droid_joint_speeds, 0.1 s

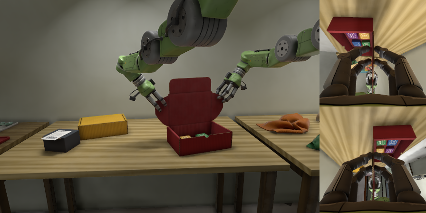R joints 11 34 32 24 77 -117 -149, 645 -153 201, 3 61 -79, -100 2 -2, 0, tips 18 -5 146, 18 8 146, -18 7 146, -18 -6 145. L joints 13 41 22 23 77 -117 -154, 646 176 190, 0 -62 -79, 100 -1 1, 9, tips 18 10 146, 18 -14 146, -18 -10 147, -18 11 147. Torso joints 783. Base. Camera -239 434 402, 94 -27 -23, -28 -96 -3

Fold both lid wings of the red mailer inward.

[0.00, 0.00, 0.00, 0.00, 0.00, 0.00, 0.00, 1.00, 0.000, 0.000, 0.000, 0.000, 0.000, 0.000, 0.000, 0.000, 0.000, 0.000, 0.000, 0.000, 0.00, 0.00, 0.00, 0.00, 0.00, 0.00, 0.00, 0.98, 0.000, -0.012, 0.000, 0.000, 0.011, 0.000, 0.000, 0.014, 0.000, 0.000, 0.000, 0.000, 0.000, 0.000, 0.000, 0.00]
